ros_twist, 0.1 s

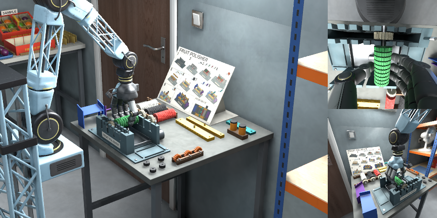R 482 25 97, -1 0 -100, 4 100 0, 39, tips 0 -32 176, 30 30 178, 0 30 178, -30 30 178. Base. Camera -761 -1801 1104, 57 72 -40, 78 -62 0

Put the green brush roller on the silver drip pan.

twist: {linear: {x: 0.000, y: 0.001, z: -0.048}, angular: {x: 0.00, y: 0.00, z: 0.00}}
gripper: {position: 0.024}
thumb: {thumb_x: 0.000, thumb_y: 0.000, thumb_z: 0.000}
index: {index_x: 0.000, index_y: 0.000, index_z: 0.000}
middle: {middle_x: 0.000, middle_y: 0.000, middle_z: 0.000}
ring: {ring_x: 0.000, ring_y: 0.000, ring_z: 0.000}
cmd_vel: {linear: {x: 0.000, y: 0.000}, angular: {z: 0.00}}
